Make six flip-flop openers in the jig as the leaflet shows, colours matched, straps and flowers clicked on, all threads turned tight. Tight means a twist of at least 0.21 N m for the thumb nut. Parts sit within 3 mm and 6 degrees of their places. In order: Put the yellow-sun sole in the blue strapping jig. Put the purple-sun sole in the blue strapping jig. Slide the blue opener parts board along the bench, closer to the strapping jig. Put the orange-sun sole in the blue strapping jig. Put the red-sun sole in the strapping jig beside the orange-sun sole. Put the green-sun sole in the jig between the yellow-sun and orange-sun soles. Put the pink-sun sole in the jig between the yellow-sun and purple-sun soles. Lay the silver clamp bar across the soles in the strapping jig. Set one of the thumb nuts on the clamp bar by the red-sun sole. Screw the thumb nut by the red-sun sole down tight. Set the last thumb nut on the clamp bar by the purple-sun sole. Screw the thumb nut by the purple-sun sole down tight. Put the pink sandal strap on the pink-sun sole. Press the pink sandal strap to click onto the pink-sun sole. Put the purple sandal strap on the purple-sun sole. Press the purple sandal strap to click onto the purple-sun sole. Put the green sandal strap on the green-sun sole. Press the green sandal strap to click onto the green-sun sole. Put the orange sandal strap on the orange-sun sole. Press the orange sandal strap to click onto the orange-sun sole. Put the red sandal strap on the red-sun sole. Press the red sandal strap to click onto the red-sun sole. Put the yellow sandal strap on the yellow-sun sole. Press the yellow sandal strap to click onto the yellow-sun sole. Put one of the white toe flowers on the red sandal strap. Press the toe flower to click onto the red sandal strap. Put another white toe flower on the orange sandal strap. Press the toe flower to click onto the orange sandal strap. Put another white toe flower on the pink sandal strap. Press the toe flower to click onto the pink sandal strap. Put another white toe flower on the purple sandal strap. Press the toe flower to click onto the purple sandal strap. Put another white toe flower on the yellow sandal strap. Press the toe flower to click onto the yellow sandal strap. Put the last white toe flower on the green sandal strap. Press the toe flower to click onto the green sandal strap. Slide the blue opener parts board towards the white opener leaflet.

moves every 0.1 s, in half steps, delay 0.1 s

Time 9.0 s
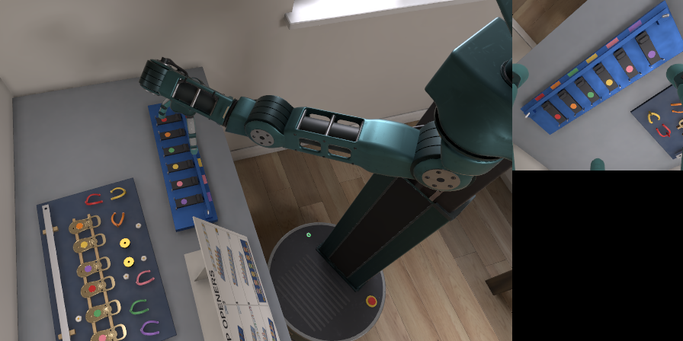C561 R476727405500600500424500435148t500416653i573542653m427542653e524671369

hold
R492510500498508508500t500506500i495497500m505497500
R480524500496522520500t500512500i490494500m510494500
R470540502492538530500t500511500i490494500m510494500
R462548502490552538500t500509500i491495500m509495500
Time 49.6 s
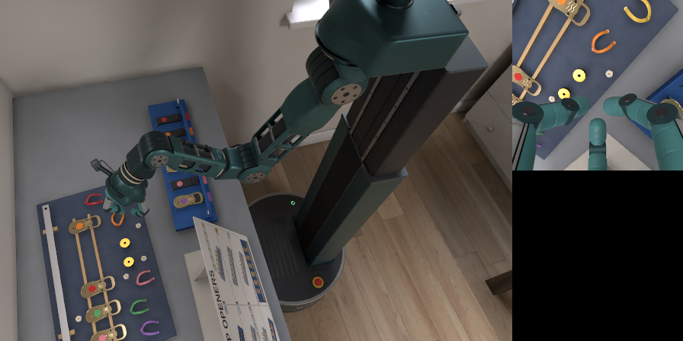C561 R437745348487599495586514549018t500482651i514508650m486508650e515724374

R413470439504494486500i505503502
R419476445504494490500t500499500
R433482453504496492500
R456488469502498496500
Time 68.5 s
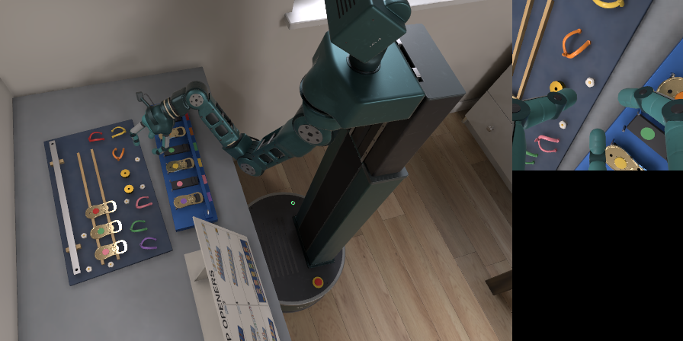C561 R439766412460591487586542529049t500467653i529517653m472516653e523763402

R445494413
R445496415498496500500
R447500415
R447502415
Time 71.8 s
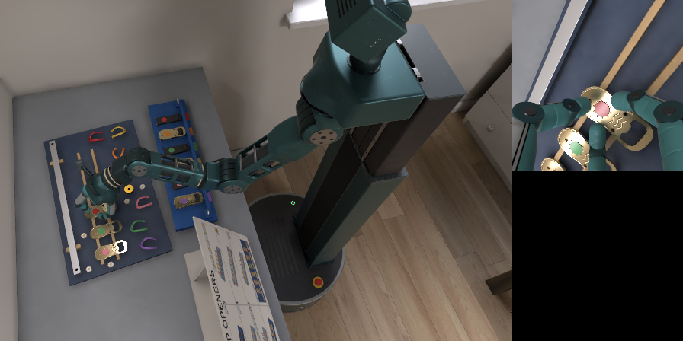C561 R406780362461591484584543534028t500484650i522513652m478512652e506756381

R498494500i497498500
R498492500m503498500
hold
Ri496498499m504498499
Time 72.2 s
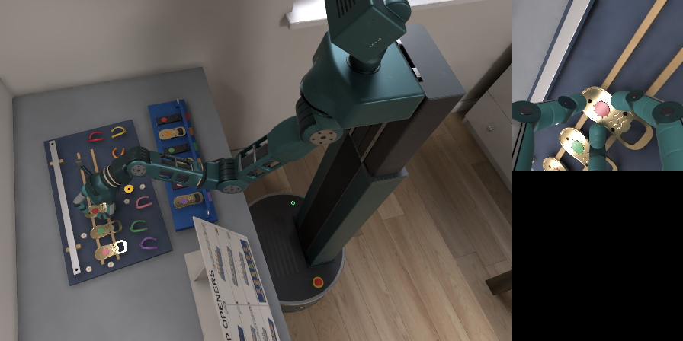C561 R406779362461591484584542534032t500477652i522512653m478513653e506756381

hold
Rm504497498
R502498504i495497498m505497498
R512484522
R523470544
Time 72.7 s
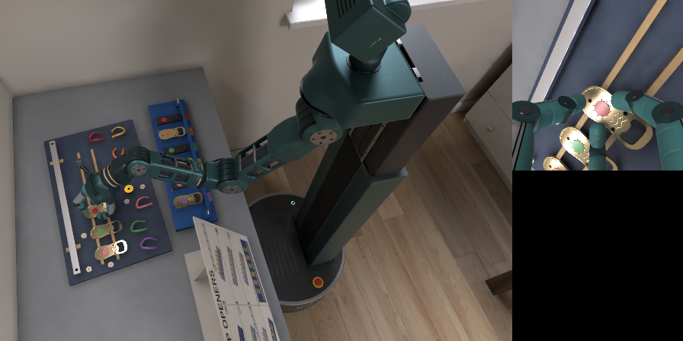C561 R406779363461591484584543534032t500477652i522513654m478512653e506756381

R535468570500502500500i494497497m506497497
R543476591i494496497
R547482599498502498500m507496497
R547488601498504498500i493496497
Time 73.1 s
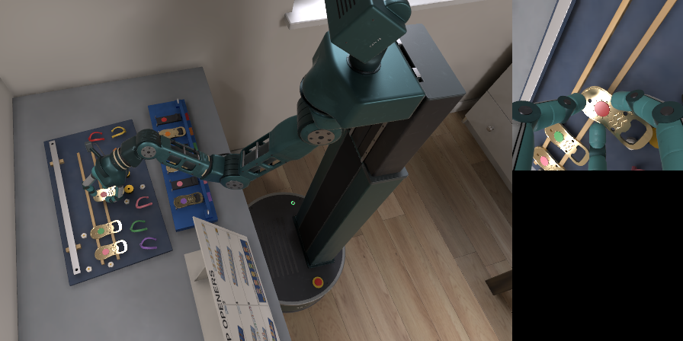C561 R412773376460590485584543533032t500477652i522512653m478512653e509758387

R547492601
R549494601500504500500i492496497m508496497
R549494601i492495496
R549496601500502498500m508495496
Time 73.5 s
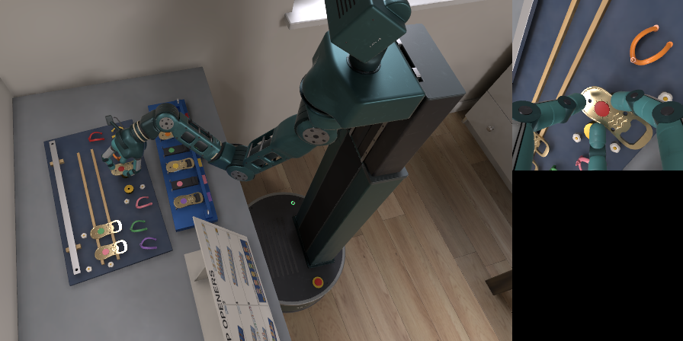C561 R422771397460590485585543531032t500477652i522512653m478512653e515761396

R547498601500504498500i491495496m509495496
R547500601
R549502599500504498500m510494496
R549502601i490494496
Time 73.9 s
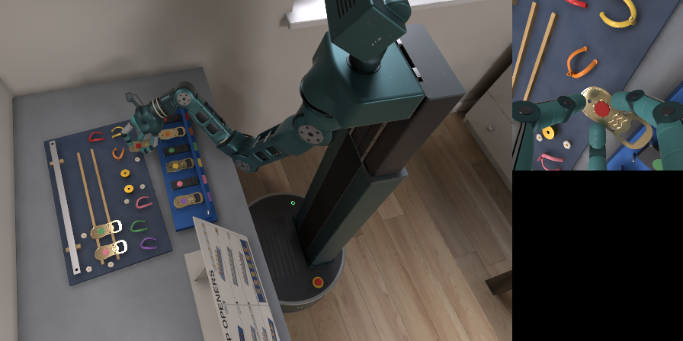C561 R433770419460590485586543529032t500477652i522512653m478513653e520761404

R547504601500504500500
R545506597500504500500i490494495
R539510582i489494495m511494495
R531512564500502498500
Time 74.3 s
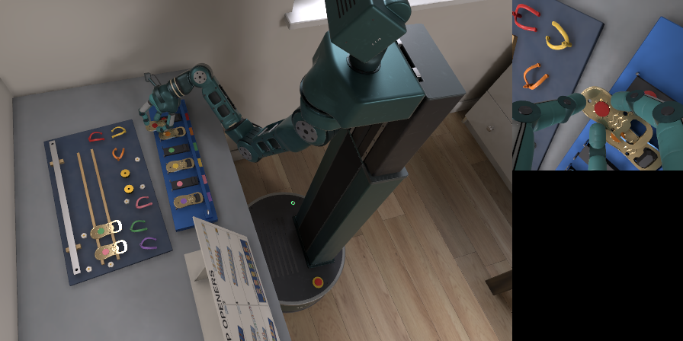C561 R443771439459590486586543526032t500477652i522512653m478513653e523760413

R518508534m512493495
Ri488493495
R500500500500500500500
Rm513493494
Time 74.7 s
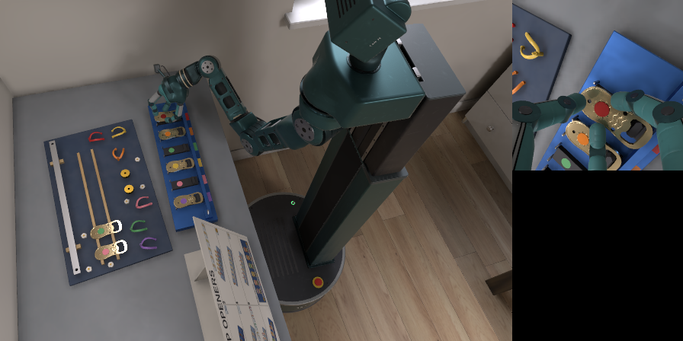C561 R447773448460590486587543525032t500477652i521512653m478513653e525759417

Rm513492494
R500500498502500500500i487493494
R498504498506500498500m514492494
R498512496510500494500i486492494
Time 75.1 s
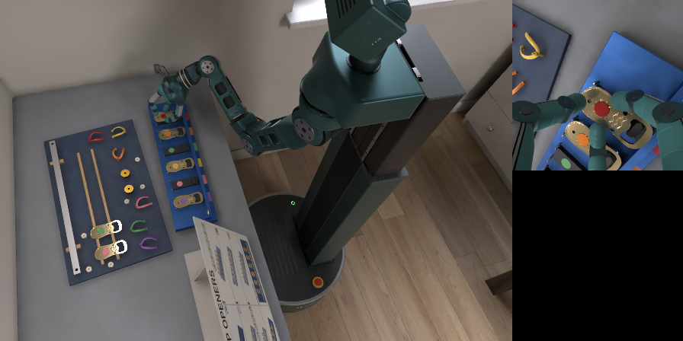C561 R447773448460590486587543525032t500477652i521512653m478512653e525759417

R500516496m515492493
R500516498t500497500i489494494m512493494
R500510500t500491500i494497494m506496494
Rt500490501i497498495m504498495
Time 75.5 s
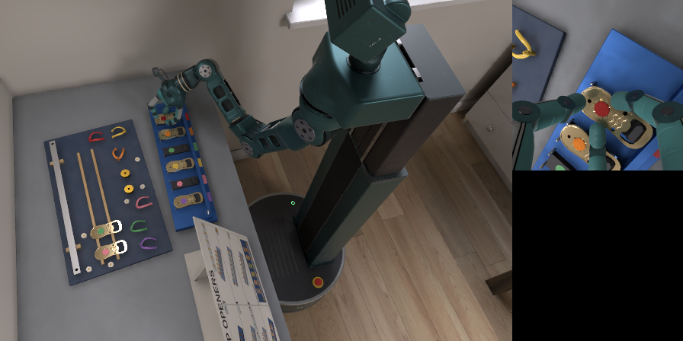C561 R447776448462592490588539527032t500477652i521512653m478512653e525760416

R500500500t500493500i498499495m502499495
Ri499499497m501499497
Ri500500499m500500499
Ri501501500m499501500
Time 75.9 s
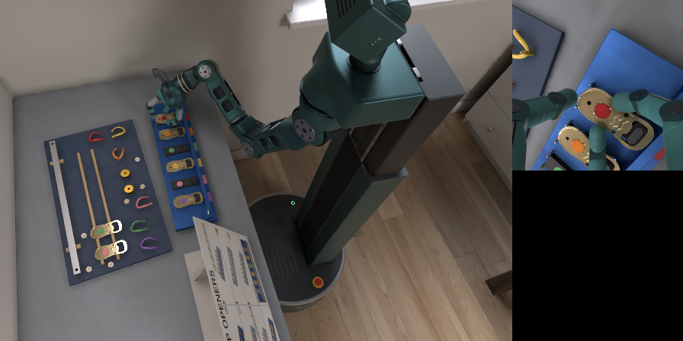C561 R447776448462592490588539527040t500467652i523513649m478513649e525760415

Ri502501501m498501501
Ri503502502m496502502
Ri505503503m495503503
hold
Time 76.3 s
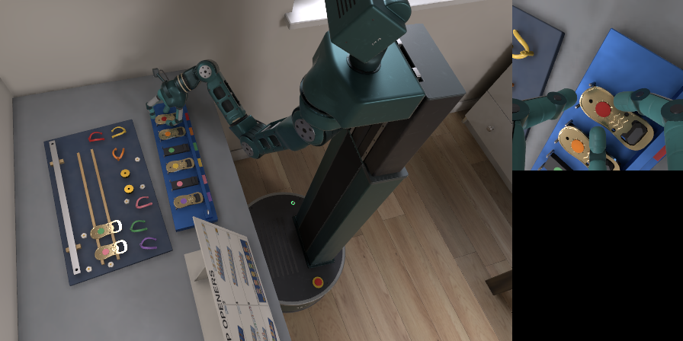C561 R447776448462592490588539527043t500467652i525514650m476514650e525760415

Rm497502501
hold
R500496498
R496478486
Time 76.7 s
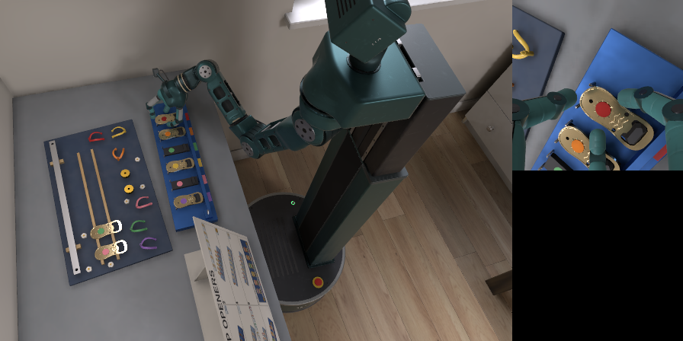C561 R447776448462592490588539527049t500467652i528516652m471517652e525760415

R490458470
R483452444
R477456424500498500500
R471464408
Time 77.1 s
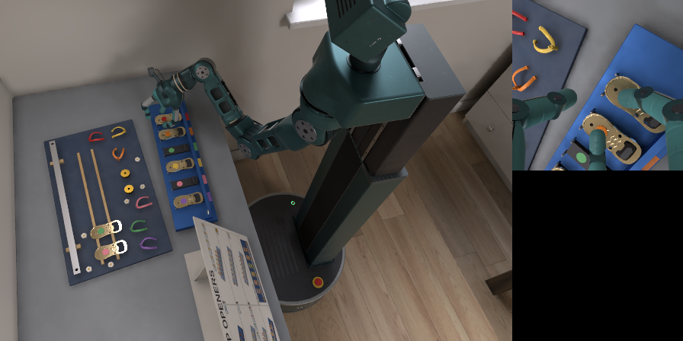C561 R444768439462592490588539527049t500467652i528516652m471517652e523759414

R469472402498498500500
R469480400498496500500
R467484400498496502500
R467490402
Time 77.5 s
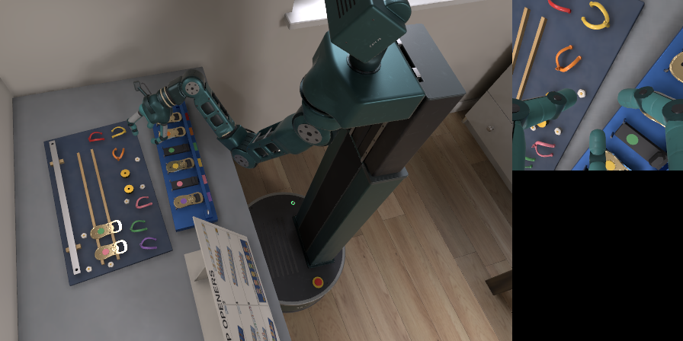C561 R438763419462592489587539529049t500467652i528516652m471517652e519760407

R469492400498496502500
R469494400
R467498400
R467500400500496502500
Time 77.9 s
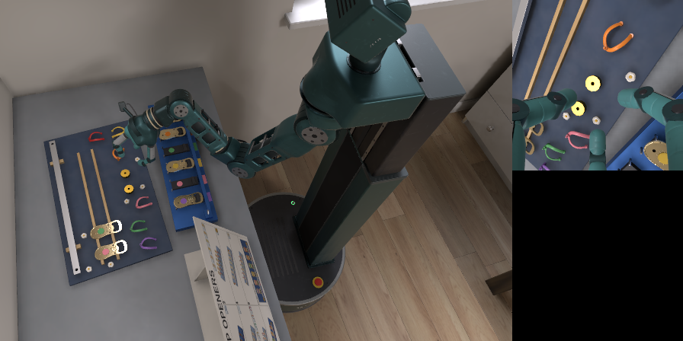C561 R431761398461591488586540530049t500467652i528516652m471517652e515760398

R469502400
R469504400498496502500
R467506400
R467512400498496500500
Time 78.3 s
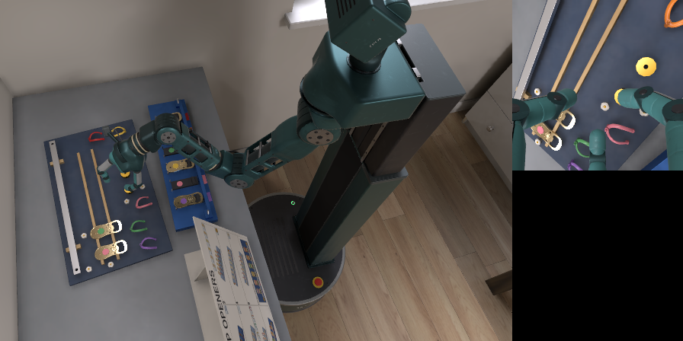C561 R424762377461591486585541532050t500467652i528516652m471517652e512760388

R469516400498496502500
R471522404
R471528412498498502500
R479536432
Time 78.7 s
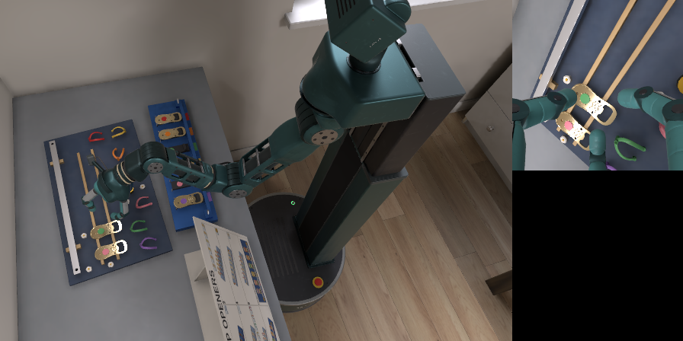C561 R418766356461591485584542534050t500467652i528516652m471517652e509758379

R487538456500498500500
R494524480
R498508494
hold
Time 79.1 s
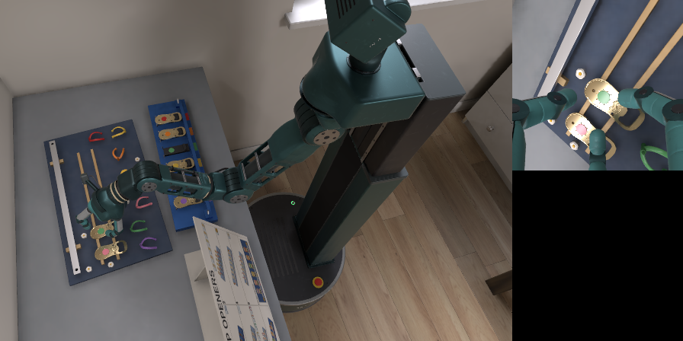C561 R415772348461591485584542535050t500467652i528516652m471517652e509757375

hold
R494518498498500502500
R488534496
R488540496
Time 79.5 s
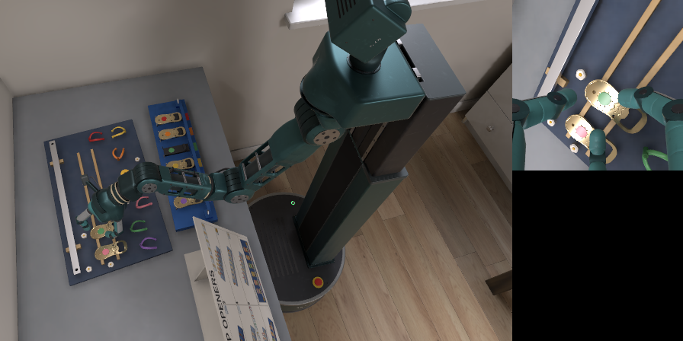C561 R414774347461591484584542534050t500467652i528516652m471517652e510758375

R490532496
R494520498
hold
hold
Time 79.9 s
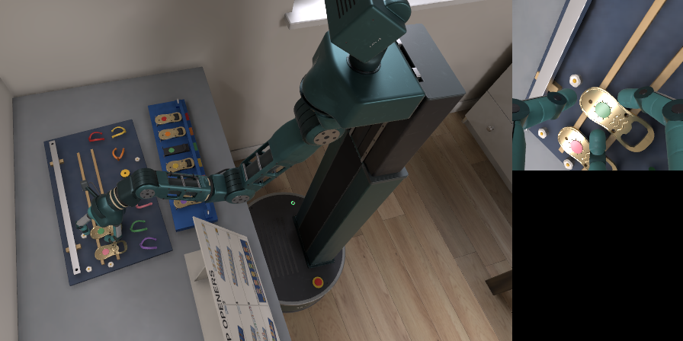C561 R412780347461590484584543534050t500467652i528516652m471517652e510758375

Rt500502500i498499500m502499500
Rt500508500i493496500m507496500
Rt500503500i499499500m501499500
Rt500507498i491495497m509495497
Rt500502500i499499500m501499500
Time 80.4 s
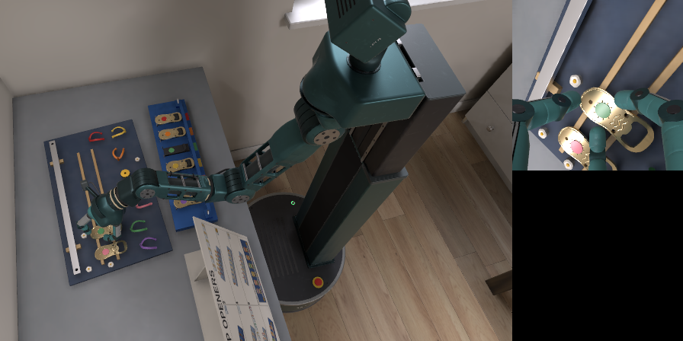C561 R412780347461590484584543534040t500472652i524514652m475514652e510758375

Rt500503501i497498501m503499501
Rt500502501i503502501m497502501
Rt500504499i495497499m505497499
Rt500514494i482490492m518490492
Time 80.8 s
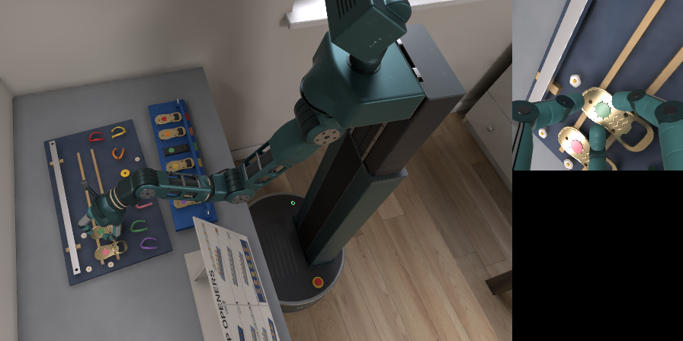C561 R412780347461590484584543534035t500476652i523513652m476514652e510758375

Rt500521489i472484484m528484484
Rt500517491
Rt500506497i475486486m525486486
R500500500t500496503i478487488m522487488
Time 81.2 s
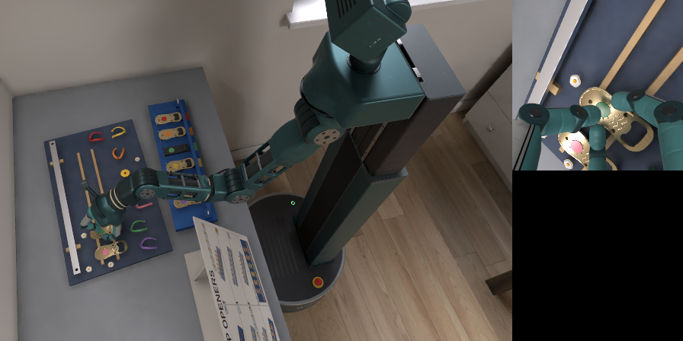C561 R412780347461590484584543534020t500496642i522513652m478513652e510758375

R500498500t500492505i481489491m519489491
R500496500t500492504i484491492m516491492
R500494500t500494503i486492494m514492494
R500492500t500496502i487493494m513493494
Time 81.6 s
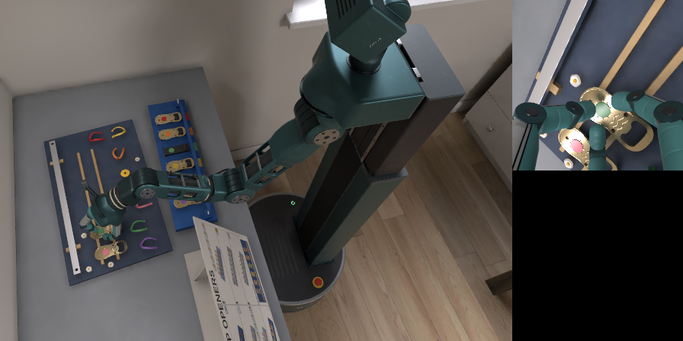C561 R412780347461590484584543534025t500488647i522513652m478513652e510758375

hold
Rm512493495
hold
hold
R514484520
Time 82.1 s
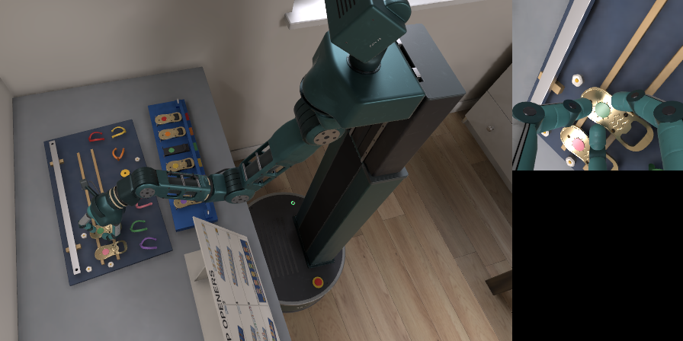C561 R412779347461590484584543534027t500485649i522512652m477513652e510758375

R527468544
R543466569500502500500
R553476585500504500500
R557484593498504500500
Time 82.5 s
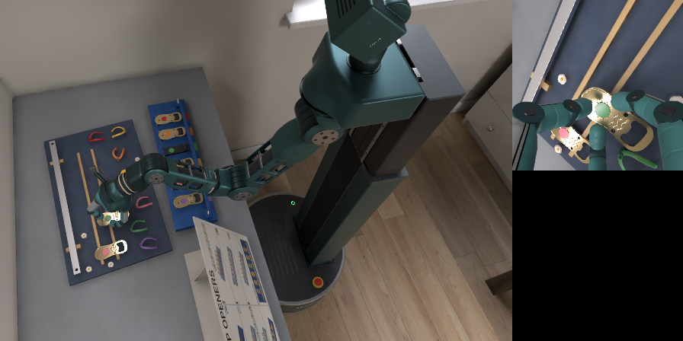C561 R419773357460590484584543533027t500485649i522512652m477513652e513760378

R559488595498504500500
R559492597500504500500
R559496597500504500500
R559498597500504498500
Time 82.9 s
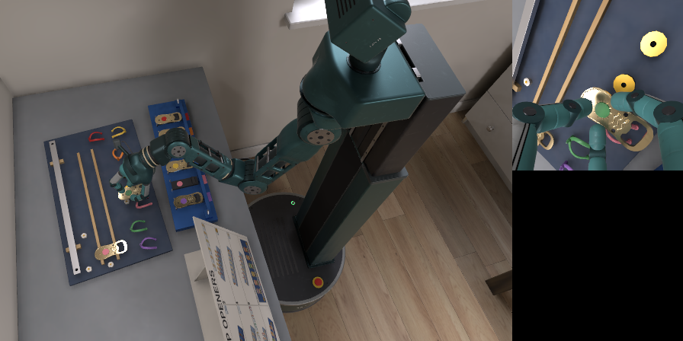C561 R431771377459590484584544530027t500485649i521512652m477513652e522765386

R561500597500504498500
R559500595500504500500
R559502595500504500500
R559506595500504498500
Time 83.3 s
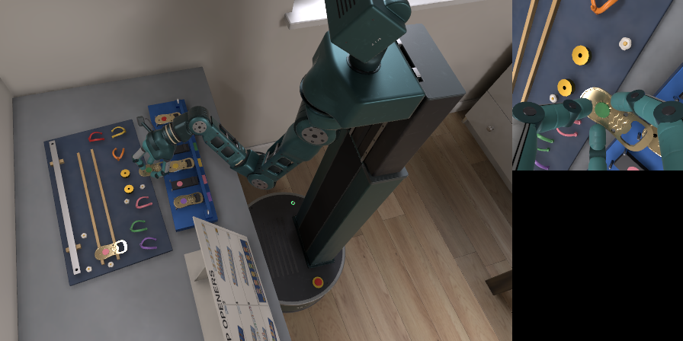C561 R444771397458589485585545528027t500485649i521512652m477513652e531768392

R557508593500504498500
R549512581500504500500
R537514560
R520510532
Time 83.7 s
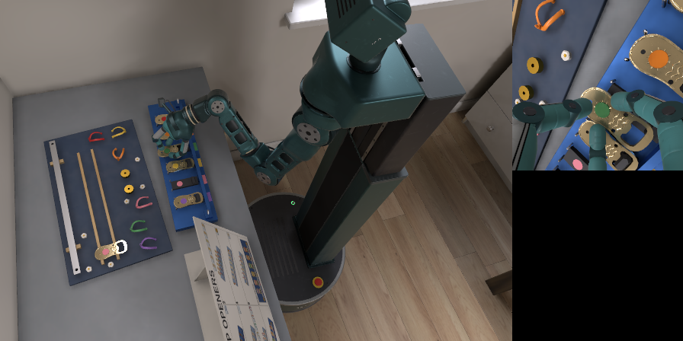C561 R455773415457589486586545525027t500485649i521512652m477513652e537769397

hold
hold
hold
R500506500504502498500
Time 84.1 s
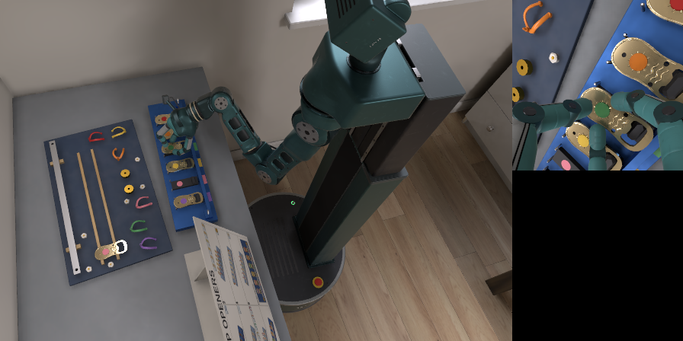C561 R456773417458589486586545525027t500485649i521512652m477513652e538769397

R502512498508502498500
R502516498506500498500
R500514498i488493495
Rt500495501i493496496m508495496
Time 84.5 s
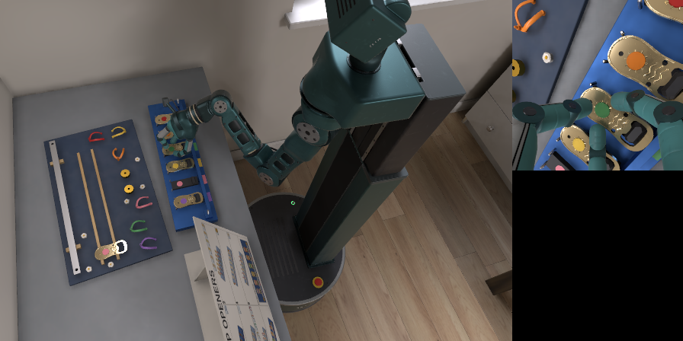C561 R456776417459590489587543526027t500485649i521512652m477513652e539769396

Rt500488503i501501499m500500499
R500502500t500484503i507504500m494503500
Rt500487502i507504500m493504500
R500500500i506504501
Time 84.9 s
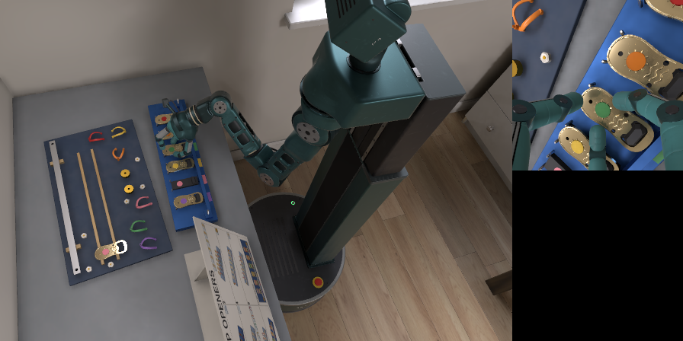C561 R456777417459590489587543526041t500471652i525514652m475514652e539769396

hold
hold
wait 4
R494478488
R488456474
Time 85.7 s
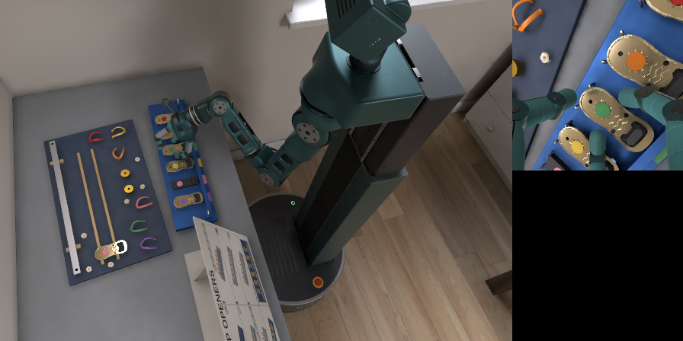C561 R456777417459590489587543526050t500467652i529517653m471517652e539769396

R477448448502498498500
R467454426502494496500
R461462412500494496500
R459472406500494496500
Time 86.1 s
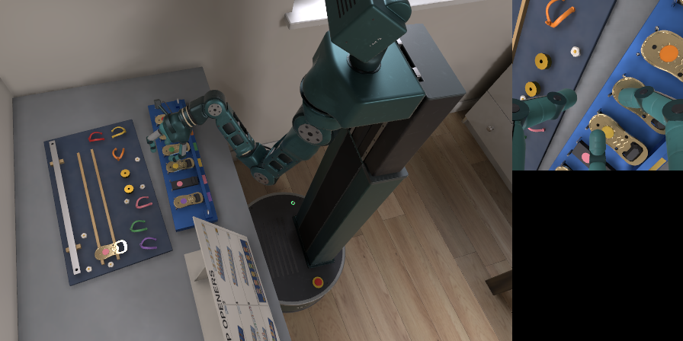C561 R452767408460591490587541528050t500467652i529517653m471517652e532768396

R459480404500492496500
R459486404500490496500
R459490404500492498500
R457494403500492498500
